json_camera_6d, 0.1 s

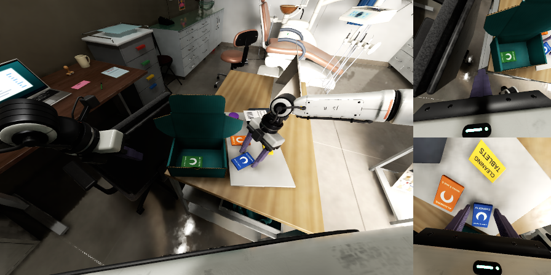R 180 84 593, -20 71 68, 45 68 -58, 71. L -229 63 459, 21 33 92, 98 -9 -19, 0. Base. Head -7 50. Camera 1331, 0 -65 -76
{"right": {"position": [0.180, 0.084, 0.593], "rotation": [0.869, -0.188, 0.457, 0.450, 0.682, -0.576], "gripper": 0.071}, "left": {"position": [-0.229, 0.063, 0.459], "rotation": [-0.020, -0.938, 0.346, 0.977, -0.092, -0.193], "gripper": 0.000}, "base": [0.000, 0.000, 0.000], "head": [-0.121, 0.869]}

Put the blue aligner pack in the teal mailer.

{"right": {"position": [0.180, 0.084, 0.593], "rotation": [0.870, -0.188, 0.456, 0.450, 0.683, -0.575], "gripper": 0.048}, "left": {"position": [-0.229, 0.063, 0.459], "rotation": [-0.021, -0.938, 0.346, 0.977, -0.092, -0.192], "gripper": 0.000}, "base": [0.000, 0.000, 0.000], "head": [-0.121, 0.869]}
